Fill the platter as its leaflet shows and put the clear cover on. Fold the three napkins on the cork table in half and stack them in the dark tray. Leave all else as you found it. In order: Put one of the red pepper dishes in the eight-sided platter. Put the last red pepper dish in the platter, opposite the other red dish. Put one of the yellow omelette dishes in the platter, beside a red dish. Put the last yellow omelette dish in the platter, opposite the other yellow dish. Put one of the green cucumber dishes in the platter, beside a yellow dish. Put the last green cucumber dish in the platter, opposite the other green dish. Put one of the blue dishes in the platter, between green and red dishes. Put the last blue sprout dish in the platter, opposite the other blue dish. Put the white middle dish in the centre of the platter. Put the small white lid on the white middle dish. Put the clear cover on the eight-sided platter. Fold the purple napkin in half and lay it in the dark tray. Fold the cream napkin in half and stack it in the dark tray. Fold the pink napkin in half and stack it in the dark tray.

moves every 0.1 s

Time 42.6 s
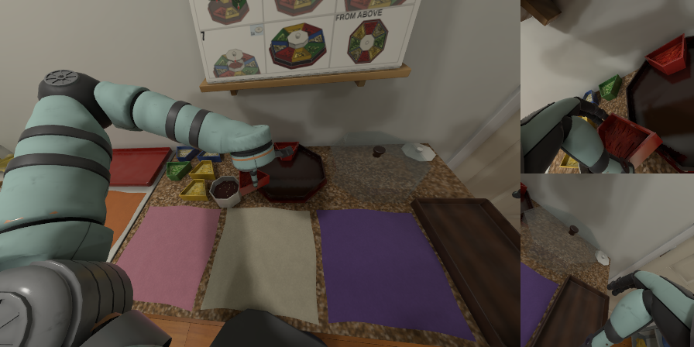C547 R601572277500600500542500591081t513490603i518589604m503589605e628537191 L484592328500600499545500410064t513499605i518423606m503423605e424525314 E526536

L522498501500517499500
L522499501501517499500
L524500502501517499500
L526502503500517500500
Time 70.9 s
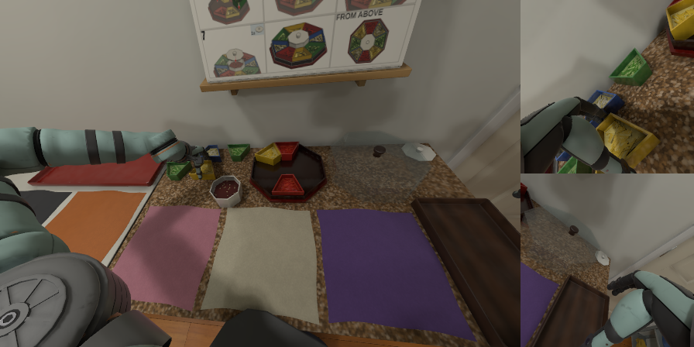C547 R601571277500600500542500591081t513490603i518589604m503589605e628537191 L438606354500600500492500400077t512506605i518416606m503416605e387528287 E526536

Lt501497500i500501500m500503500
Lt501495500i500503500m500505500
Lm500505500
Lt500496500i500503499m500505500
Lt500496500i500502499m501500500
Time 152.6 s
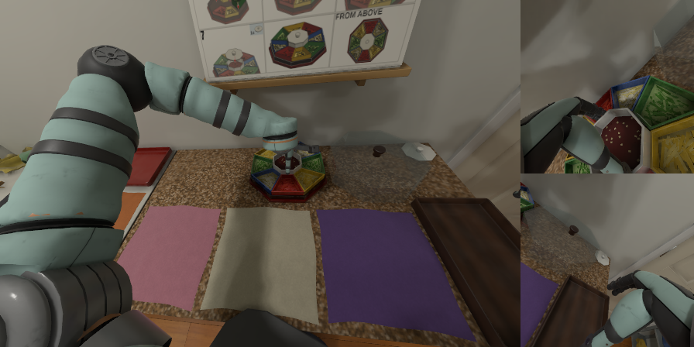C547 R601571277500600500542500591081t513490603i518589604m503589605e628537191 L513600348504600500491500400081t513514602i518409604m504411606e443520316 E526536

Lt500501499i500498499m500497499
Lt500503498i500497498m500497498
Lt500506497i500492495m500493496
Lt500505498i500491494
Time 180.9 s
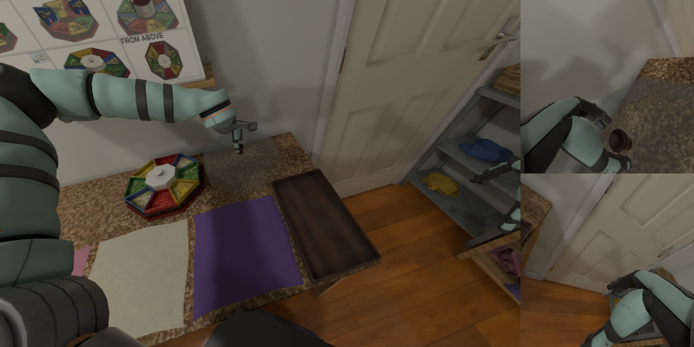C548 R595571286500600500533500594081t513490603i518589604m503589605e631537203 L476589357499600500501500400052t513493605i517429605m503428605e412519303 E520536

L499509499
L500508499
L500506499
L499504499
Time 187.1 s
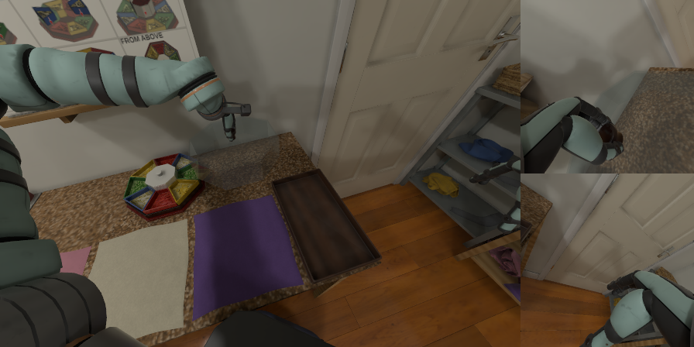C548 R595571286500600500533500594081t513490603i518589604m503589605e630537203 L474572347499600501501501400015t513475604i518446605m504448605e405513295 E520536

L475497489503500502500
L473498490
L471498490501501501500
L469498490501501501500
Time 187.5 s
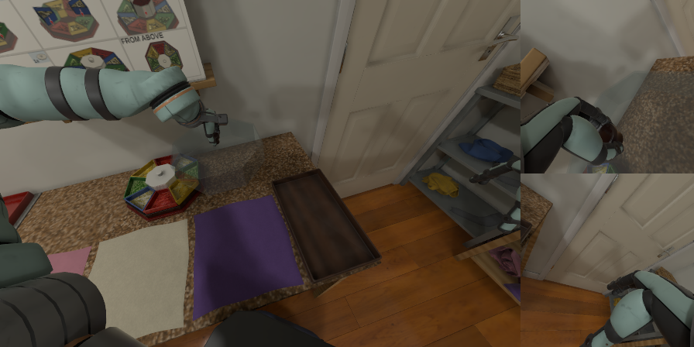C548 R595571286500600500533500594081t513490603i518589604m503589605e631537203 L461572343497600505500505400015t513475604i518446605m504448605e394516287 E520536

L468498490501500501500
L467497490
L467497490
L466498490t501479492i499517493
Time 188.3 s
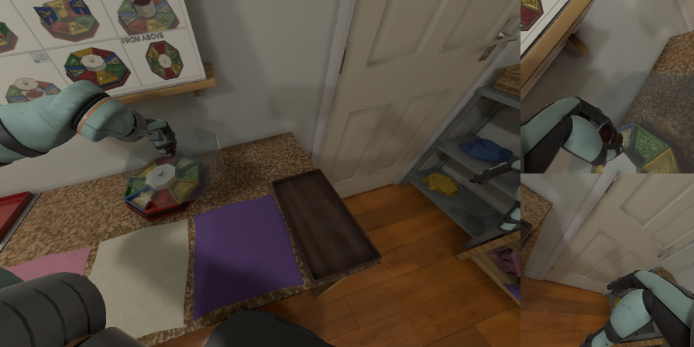C548 R595571286500600500533500594081t513490603i518589604m503589605e631537204 L432572335496600506500506400015t513475604i518447605m504448605e375529261 E520536

L467498490e490518472
L468498491e492514473
L470499493e495511477
L477503498
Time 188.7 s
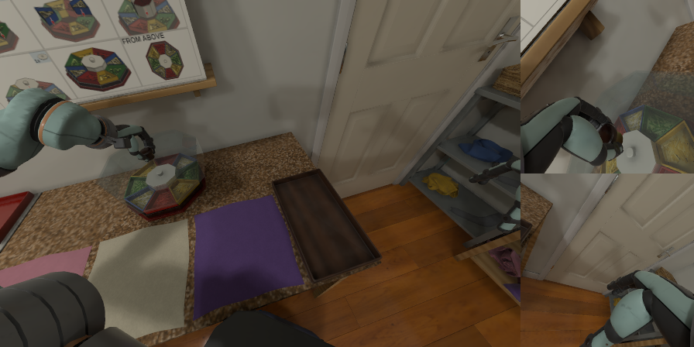C548 R595571286500600500533500594081t513490603i518589604m503589605e631537204 L417572332496600506500506400015t513475604i518447605m504448605e371537248 E520536

L486506503
L493507506e501494502
L496507506e501492504
L497506506
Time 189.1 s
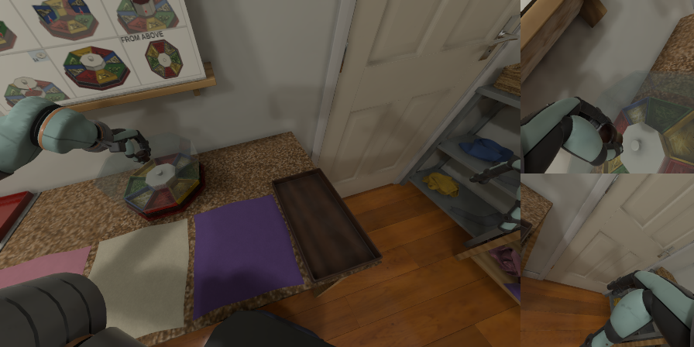C548 R595571286500600500533500594081t513490603i518589604m503589605e631537204 L413576334496600506500506400015t513475604i518447605m504448605e371535247 E520536

L497505506
L497505505
L498503504
L499501502
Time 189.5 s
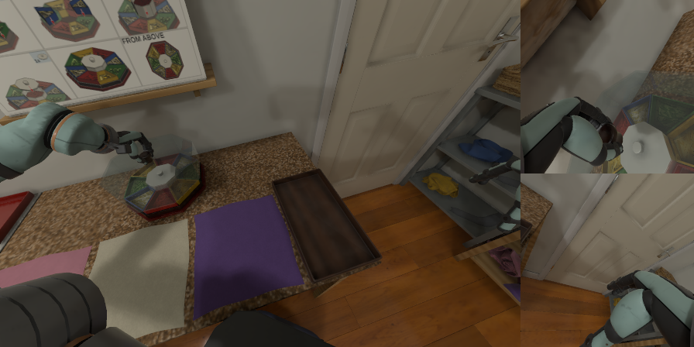C548 R595571286500600500533500594081t513490603i518589604m503589605e631537204 L412580337496600506500506400015t513475604i518447605m504448605e372535249 E520536

L500499501
L500498499
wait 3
L500498499
hold
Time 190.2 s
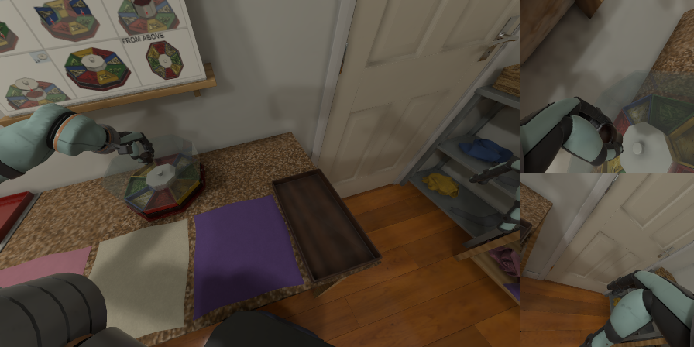C548 R595571286500600500533500594081t513490603i518589604m503589605e631537204 L411580338496600506500506400015t513475604i518447605m504448605e372534250 E520536

L501499499500499500500
L501499499
L501500499501499500500t503479493
L501501498
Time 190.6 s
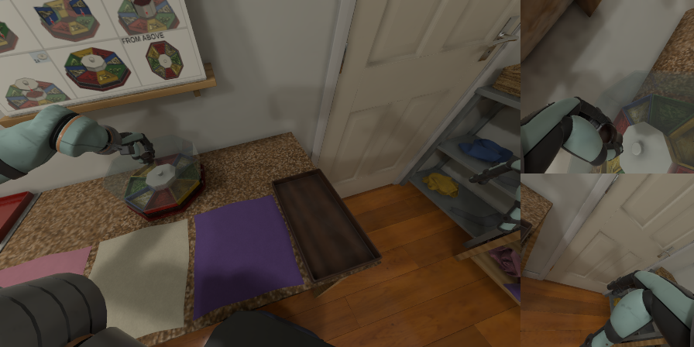C548 R595571286500600500533500594081t513490603i518589604m503589605e631537204 L412581338496600506502506400015t513475604i518447605m504448605e372534250 E520536

L500502498500499500500
L500502499
L501503499
L501504499
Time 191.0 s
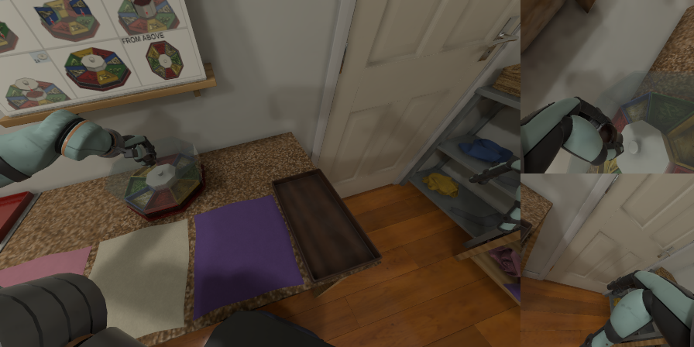C548 R595571286500600500533500594081t513490603i518589604m503589605e631537204 L412583338496600506502506400015t513475604i518447605m504448605e372534250 E520536

L500504498
L500503498
L500502499
L500502499
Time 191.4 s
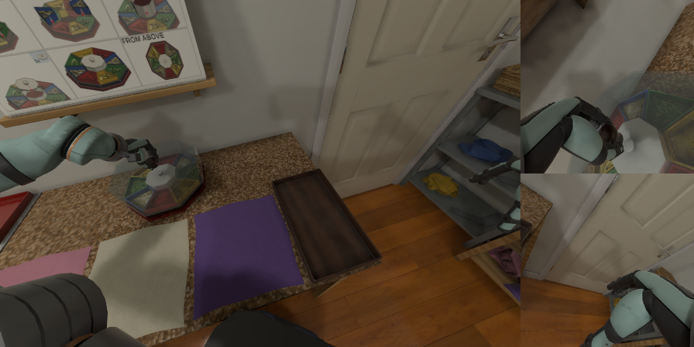C548 R595571286500600500533500594081t513490603i518589604m503589605e631537204 L412586338496600506502506400015t513475604i518447605m504448605e372534250 E520536

L500502499
L501502499
L500502498
L500501498
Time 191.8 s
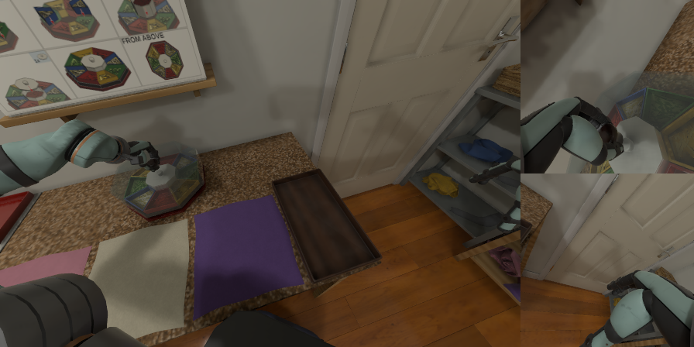C548 R595571286500600500533500594081t513490603i518589604m503589605e631537204 L412588338496600506502506400015t513475604i518447605m504448605e372534251 E520536

L500501499
L500501499
L500501499
L501501499
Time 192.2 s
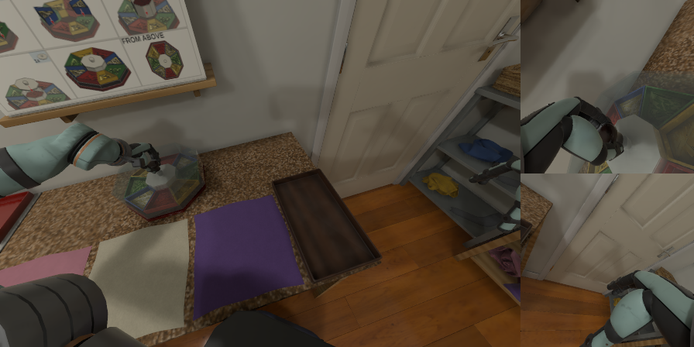C548 R595571286500600500533500594081t513490603i518589604m503589605e631537204 L412590338496600506502506400015t513475604i518447605m504448605e372534251 E520536

L501500498
L500499498
L500499499
hold
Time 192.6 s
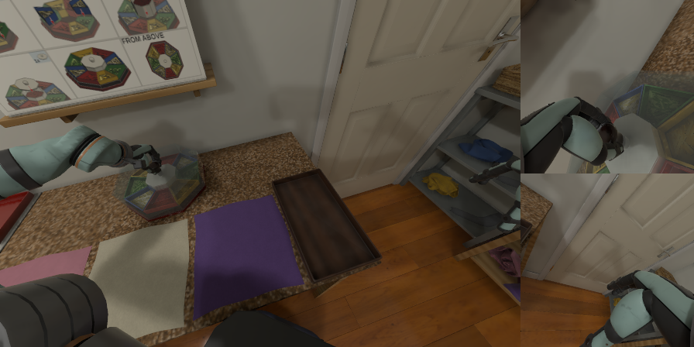C548 R595571286500600500533500594081t513490603i518589604m503589605e631537204 L412591338496600506502506400015t513475604i518447605m504448605e372533251 E520536

hold
hold
hold
L501499498t501489497i500509497m500504498
Lt501500500i500501500m500501500
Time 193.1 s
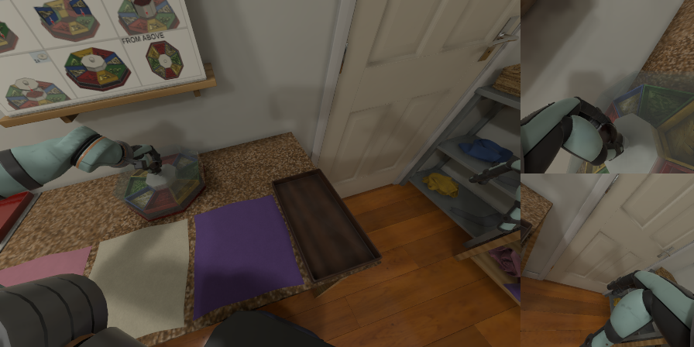C548 R595571286500600500533500594081t513490603i518589604m503589605e631537204 L412591338496600506503506400016t513476604i518446605m503447605e372533252 E520536

Lt500501500i500499500m500499500
L500498499t500502500i500499500m500499500
Lt500502500i500499500m500498500
Lt500503500i500498500m500497500
Lt500508500i499491500m500490500
Lt500513500i500486500m500485500
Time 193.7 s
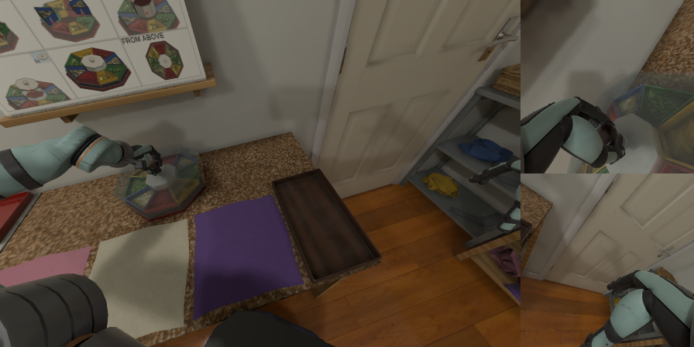C548 R595571286500600500533500594081t513490603i518589604m503589605e631537204 L412591338496600506502506400025t513480604i518442605m503442605e372533252 E520536

Lt500517500i500483500m500482500
hold
hold
hold
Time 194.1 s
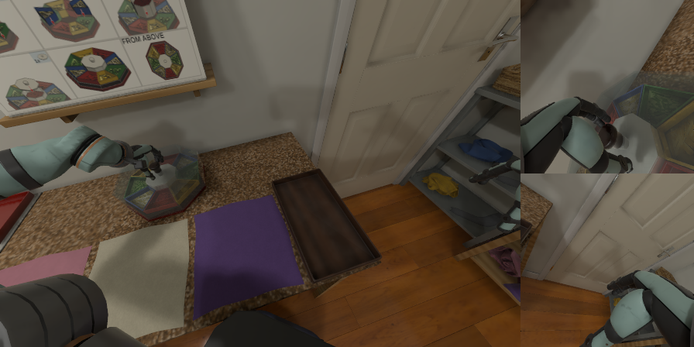C548 R595571287500600500533500594081t513490603i518589604m503589605e631537204 L412591338496600506502506400058t513496604i518425605m503425605e372533252 E520536

hold
hold
Lt499501500
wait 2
L500497499
L500495499t500500501
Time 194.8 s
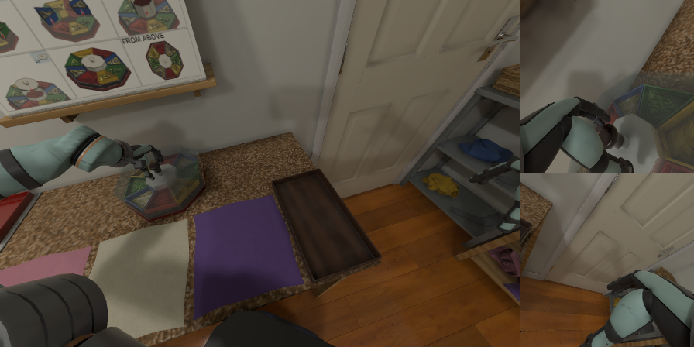C548 R595571287500600500533500594081t513490603i518589604m503589605e631537204 L412591338496600506502506400060t512498604i518425605m503425605e372533252 E520536

L500491498t500499500
L500487498
L500485499
L501483498
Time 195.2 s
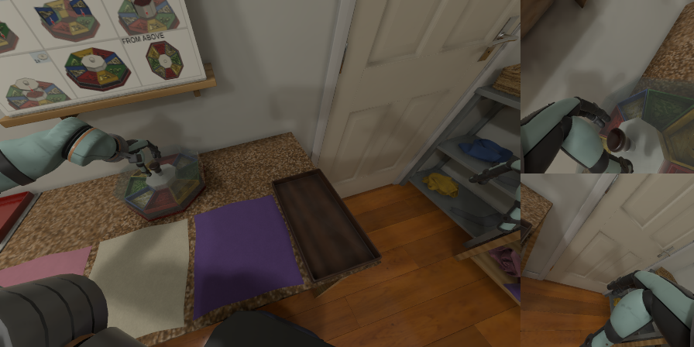C548 R595571287500600500533500594081t513490603i518589604m503589605e631537204 L412586338496600506502506400059t512497604i518425605m503425605e372533251 E520536

L506482494
L513482489499500499500
L521485482497501498500
L526488477496501498500
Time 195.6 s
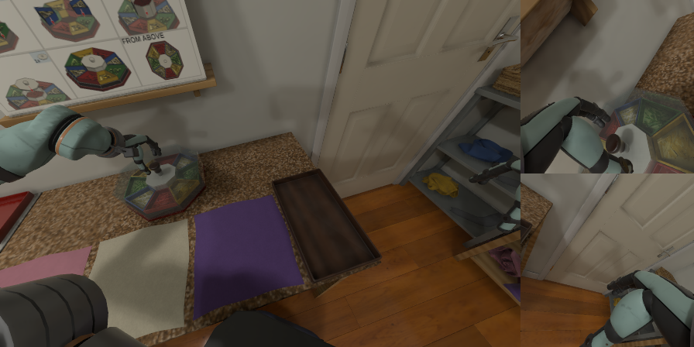C548 R595571287500600500533500594081t513490603i518589604m503589605e631537204 L419579332498600504502504400059t512497604i518425605m503425605e372533250 E520536

L524491479
L520493483498500499500
L514495488498501498500
L508496492
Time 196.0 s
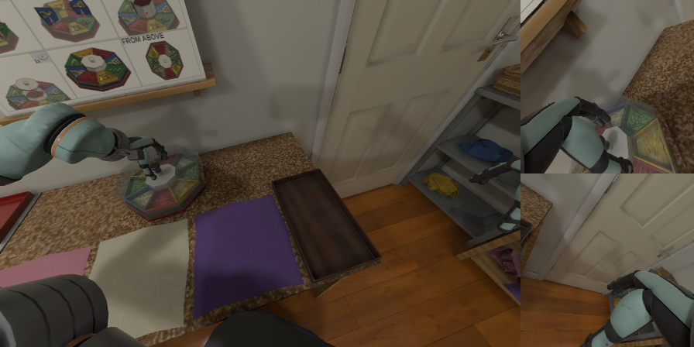C548 R595571287500600500533500594081t513490603i518589604m503589605e631537204 L426577326499600501501501400059t512497604i518425605m503425605e372531250 E520536

L504497496499500499500
hold
hold
hold
B496501500
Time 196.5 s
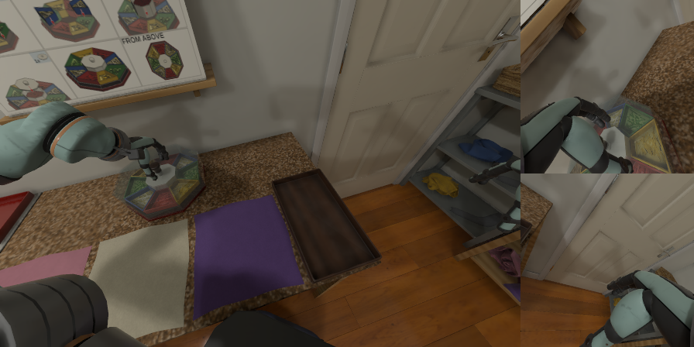C548 R595571287500600500533500594081t513490603i518589604m503589605e631537204 L427577325500600500501500400059t512497604i518425605m503425605e372531251 E520536

B485503502
B471507505
L496496494501500500500 B459510506
L495497494 B451512507
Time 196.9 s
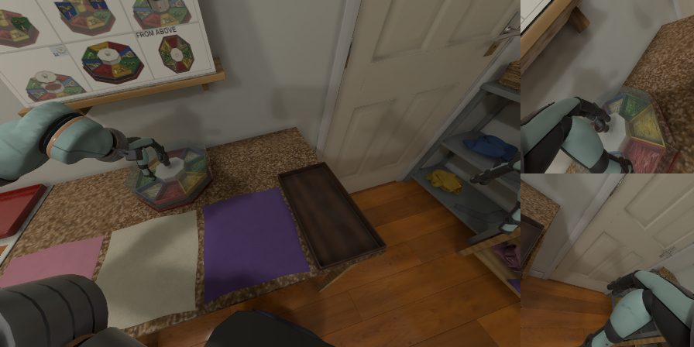C548 R595571285500600500533501594081t513490603i518589604m503589605e630537202 L426576324499600500501500400059t512497604i518425605m503425605e371531248 E520536

Le501501507 B448513507
B452512507
B461510506
B474506504
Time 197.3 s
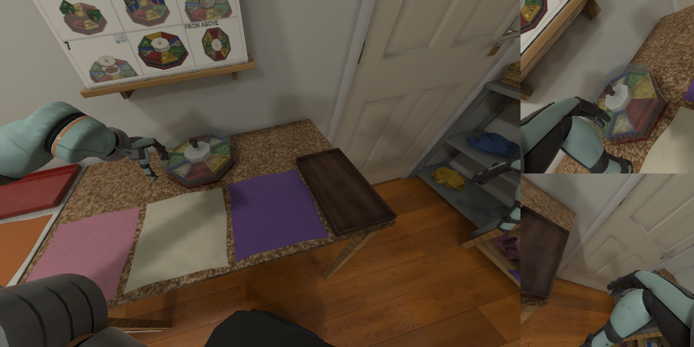C548 R596571287500600500533500594081t513490603i518589604m503589605e632538206 L428577326500600501501501400059t512497604i518425605m503425605e373532253 E520536

B489503502
hold
hold
hold
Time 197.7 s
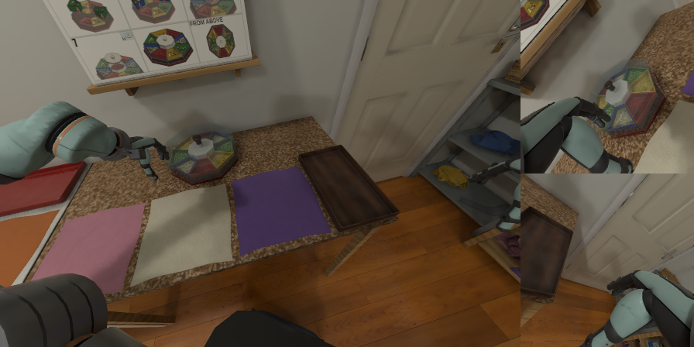C548 R595572287500600499533501594081t513490603i518589604m503589605e631538204 L427577325499600500501500400059t512497604i518425605m503425605e372532251 E520536

hold
hold
hold
hold
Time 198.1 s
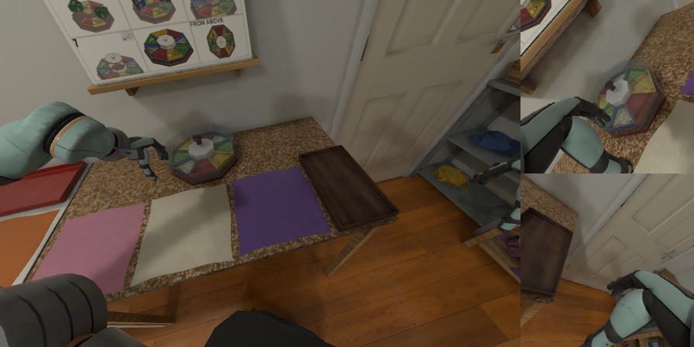C548 R595571286500600500533500594081t513490603i518589604m503589605e631537204 L427577325500600500501500400059t512497604i518425605m503425605e372532251 E520536

hold
hold
hold
L501498498500500499500
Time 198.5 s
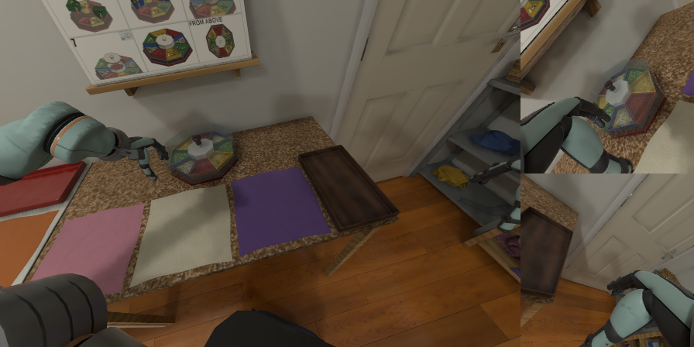C548 R595571286500600500533500594081t513490603i518589604m503589605e631537204 L427577325500600500501500400059t512497604i518425605m503425605e372532251 E520536

L505499498499500497500
L511500497497499493500
L516500496495498489500
L521499494493498486500e502494507
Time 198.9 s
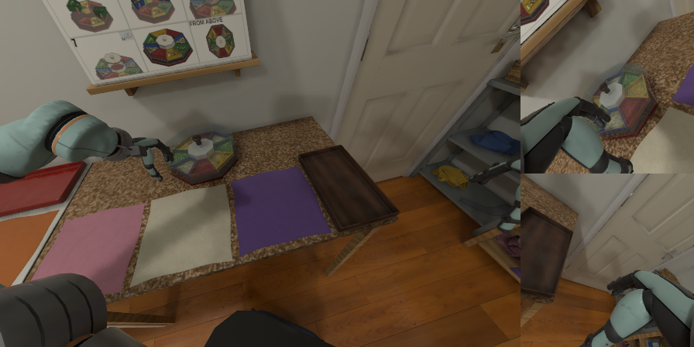C548 R595571287500600500533500594081t513490603i518589604m503589605e631537204 L432577324510599496503495400059t512497604i518425605m503425605e372532252 E520536

L527498492491497482500e503492508
L532496491489495478500e503494510
L536493490487493475500e503496511
L540488489484491472500e504493512
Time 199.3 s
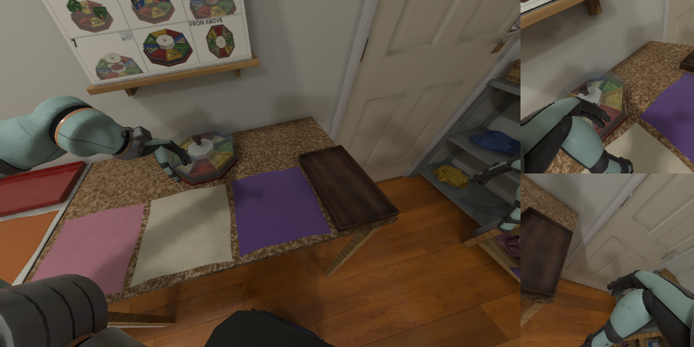C548 R595571287500600500533500594081t513490603i518589604m503589605e631537204 L447576320541590482506478403059t512497604i518425605m503425605e374529256 E520536

L543484490480489469500e505493514
L544478492477486467500e506494515
L544472495473483465500e506494516
L543467499470481464500
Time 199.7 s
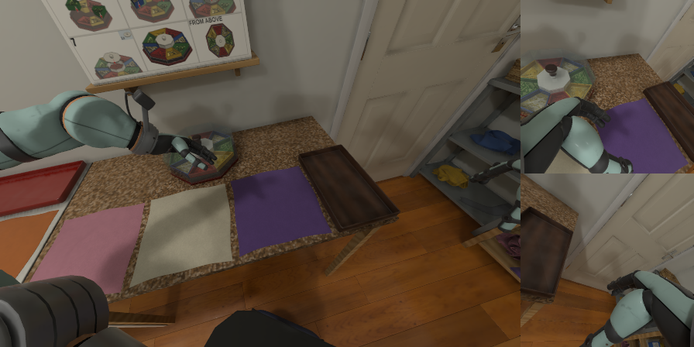C548 R595571286500600500533500594081t513490603i518589604m503589605e631537204 L468566317581550470506443418059t512497604i518425605m503425605e376526262 E520536

L539463504466478463500
L534462511462476463500
L528462520459474464500
L522465527455473465500
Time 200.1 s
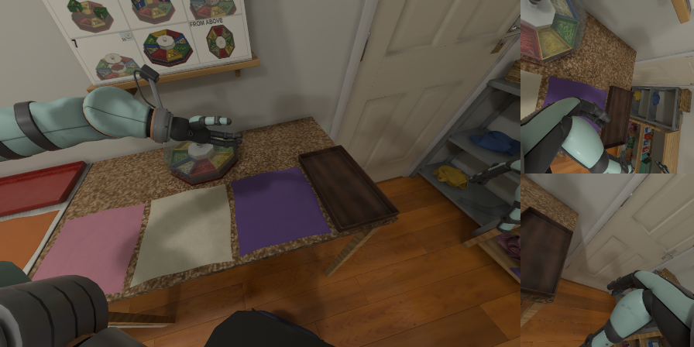C548 R595572287500600500533500594081t513490603i518589604m503589605e631537204 L484548323599488494487409461059t512497604i518425605m503425605e379524270 E520536

L515472533452471466500
L509482537450470468500
L504492538448470470500
L500503537447470472500
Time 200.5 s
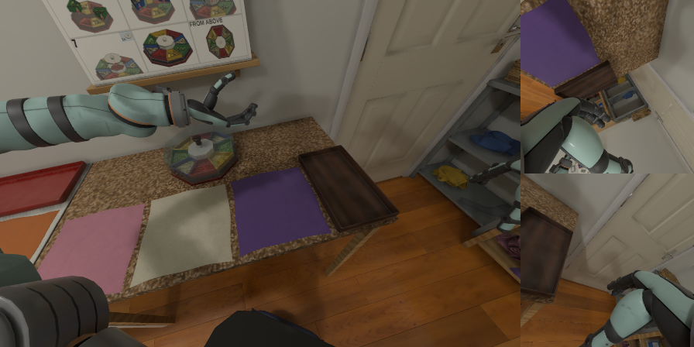C548 R595572286500600500533500594081t513490603i518589604m503589605e631537204 L488540341574463556446417516059t512497604i518425605m503425605e384523278 E520536

L497515534446470474500
L495525527446471476500
L494533519448471479500
L495538510449472483500
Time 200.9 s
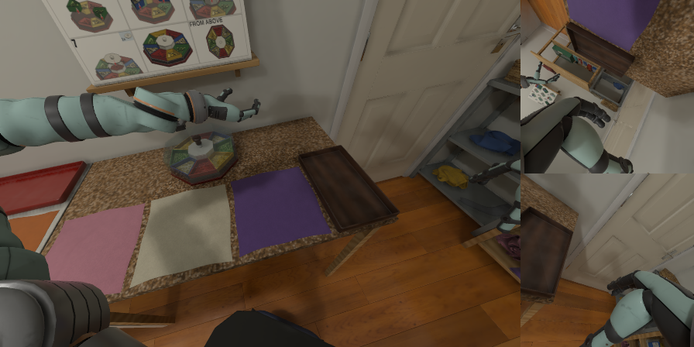C548 R595572286500600500533500594081t513490603i518589604m503589605e631537204 L485552355532508594411467533059t512497604i518425605m503425605e389524285 E520536

L497540501451473485500e513505517
L498539493453474488500e512507516
L499536487455476489500
L501530483458477490500
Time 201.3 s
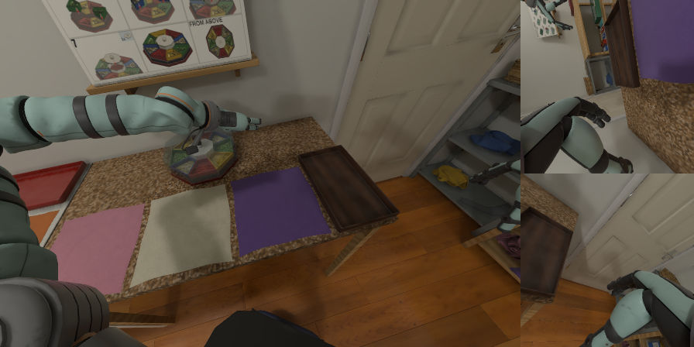C548 R595572286500600500533500594081t513490603i518589604m503589605e631537203 L483572353505569573400502505059t512497604i518425605m503425605e393526291 E520536

L502524482461477491500
L503518482465479493500
L503512482470481494500
L503508483474484495500e507503507
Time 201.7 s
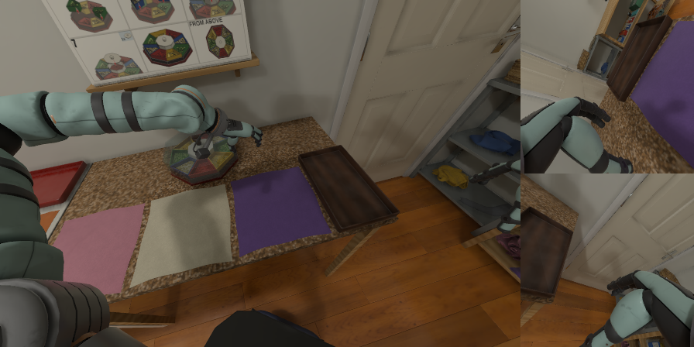C548 R595572286500600500533500594081t513490603i518589604m503589605e631537203 L484582344498596527405507469059t512497604i518425605m503425605e397526295 E520536

L503506486479487497500e506505507
L503504489484490498500
L502502492489493498500
L501499495495497499500
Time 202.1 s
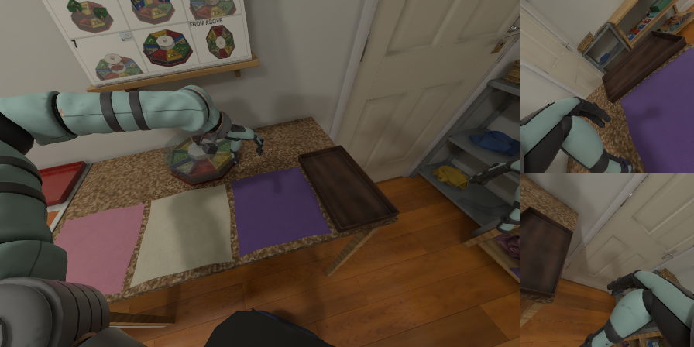C548 R595572286500600500533500594081t513490603i518589604m503589605e631537204 L485585338500600501412501453059t512497604i518425605m503425605e399527297 E520536

L500498498498499500500
hold
L499499499
hold
hold
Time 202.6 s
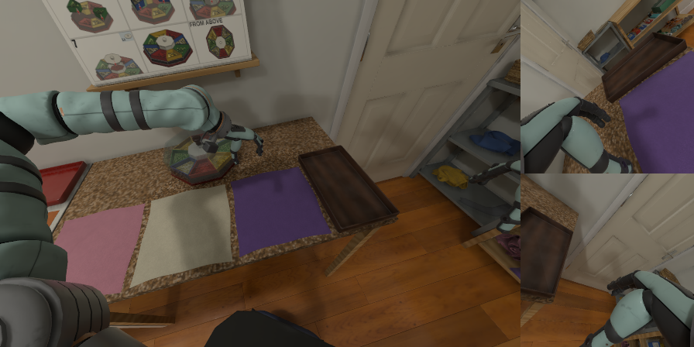C548 R595572286500600500533500594081t513490603i518589604m503589605e631537204 L485585338500600499412500452059t512497604i518425605m503425605e399527297 E520536

R499499499 Lt500498500m500501500
R495500499500502500500t500506501i500494501m500494500 L501499499t500496500i500501500
R489501499500504500500t500511501i500489501m500488500 L501500499501501500500t501488500i500507500m500504500
R480502500500507500500t500511501i500488501m500488500 L502501500501502500500t500497500i500501500m500501500
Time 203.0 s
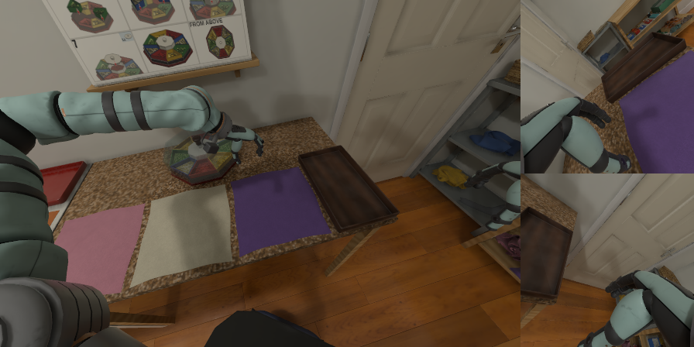C548 R592573287500600500537500593071t513498605i518580606m503581605e631538206 L485585338500600500412500453050t513490604i518428605m503427605e399527297 E520536

R470505501500510500500t500509500m500493500 L503501500500503500500t500502500i500501500m500501500
R462507502500512500500t500511501i500494501 L504502500500504500500i500498500
R456508502500515500500t500501500i500500499m500498500 L505503501500504500500
R453509502500516500500t500504500i500499500e478488560 L506503501500504500500
